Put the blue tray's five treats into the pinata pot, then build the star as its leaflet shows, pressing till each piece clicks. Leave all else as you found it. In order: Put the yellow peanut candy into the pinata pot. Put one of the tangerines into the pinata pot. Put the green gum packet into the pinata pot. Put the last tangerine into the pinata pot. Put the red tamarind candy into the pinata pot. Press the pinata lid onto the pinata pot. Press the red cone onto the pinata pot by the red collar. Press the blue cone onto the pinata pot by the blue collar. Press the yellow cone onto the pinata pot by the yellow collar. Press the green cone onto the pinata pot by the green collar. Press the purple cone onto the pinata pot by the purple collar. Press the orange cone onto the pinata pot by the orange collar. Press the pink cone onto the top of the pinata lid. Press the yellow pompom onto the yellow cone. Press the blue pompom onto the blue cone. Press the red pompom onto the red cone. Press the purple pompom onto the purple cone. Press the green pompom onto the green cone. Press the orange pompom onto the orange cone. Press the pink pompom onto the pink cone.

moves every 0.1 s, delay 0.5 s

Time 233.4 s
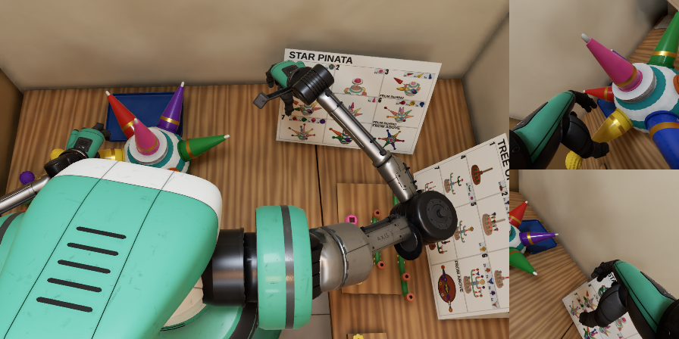C567 R515743397500600500463500593070t515504625i524589625m506590625r490540566l478539559e579716313 L401775376488598516480513403070t515496624i524410626m506410625r490460566l478461559e337716290

L501499501
hold
hold
hold
hold
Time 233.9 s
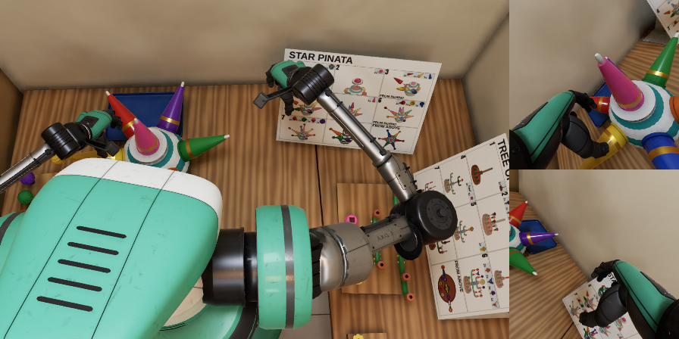C567 R515743397500600500463500593070t515504625i524589625m506590625r490540566l478539559e579716313 L407773383500600500477500403070t515496624i524410626m506410625r490460566l478461559e341722298

L500500499
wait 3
R490502498499501503500
R479505496499502506500t500499500i500501500m500501500
R468508494498504509500
R460510493498505510500
R454512493498506512500
R451513492497506513500t500499500i500501500m500501500
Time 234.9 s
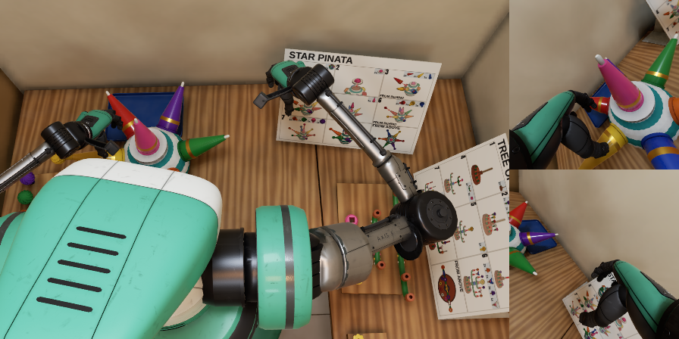C567 R515743397500600500463500593070t515504625i524589625m506590625r490540566l478539559e579716313 L407773383500600500477500403070t515496624i524411626m506410625r490460566l478461559e341723298

R450514491497506514500
R450514491497506514500
R451515491497506514500
R451516491497506514500
R451517491497507515500
